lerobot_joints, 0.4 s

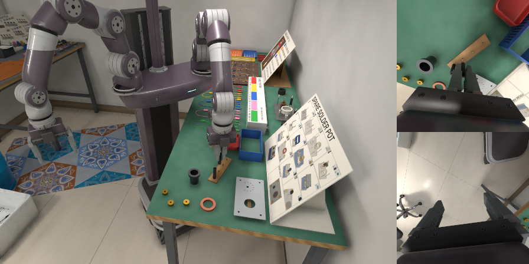R joints 60 13 38 96 0 33 -60, 239 -500 939, 0 0 -100, 0 100 0, 94. L joints -23 39 27 76 0 38 4, 479 8 890, 0 0 -100, 34 94 0, 12. Torso joints 722. Base. Camera 1022 -396 1482, -70 40 -58, 50 87 0
{"right_j1.pos": 60.2, "right_j2.pos": 12.9, "right_j3.pos": 38.3, "right_j4.pos": 95.8, "right_j5.pos": -0.1, "right_j6.pos": 33.0, "right_j7.pos": -60.2, "right_grip.pos": 100, "left_j1.pos": -23.4, "left_j2.pos": 38.6, "left_j3.pos": 26.7, "left_j4.pos": 76.1, "left_j5.pos": -0.4, "left_j6.pos": 38.3, "left_j7.pos": 3.9, "left_grip.pos": 12, "t1.pos": 721.7, "forward.pos": 0.0, "left.pos": 0.0, "turn_left.pos": 0.0}

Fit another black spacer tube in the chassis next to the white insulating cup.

{"right_j1.pos": 60.1, "right_j2.pos": 12.9, "right_j3.pos": 38.3, "right_j4.pos": 95.8, "right_j5.pos": -0.1, "right_j6.pos": 33.0, "right_j7.pos": -60.1, "right_grip.pos": 100, "left_j1.pos": -17.4, "left_j2.pos": 26.5, "left_j3.pos": 28.2, "left_j4.pos": 86.1, "left_j5.pos": -0.1, "left_j6.pos": 39.2, "left_j7.pos": 1.1, "left_grip.pos": 10, "t1.pos": 721.7, "forward.pos": 0.0, "left.pos": 0.0, "turn_left.pos": 0.0}
